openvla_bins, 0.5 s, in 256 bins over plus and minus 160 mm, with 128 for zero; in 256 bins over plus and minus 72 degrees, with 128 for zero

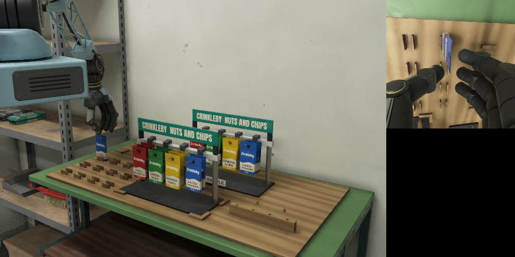R -385 -2 1724, 8 92 37, 56 -35 75, 18, tips 0 -22 176, 30 20 178, 0 19 178, -30 20 178. Camera 614, 0 -96 -26

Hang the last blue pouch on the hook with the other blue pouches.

129 147 135 126 128 130 31 128 128 128 128 128 128 128 128 128 128 128 128
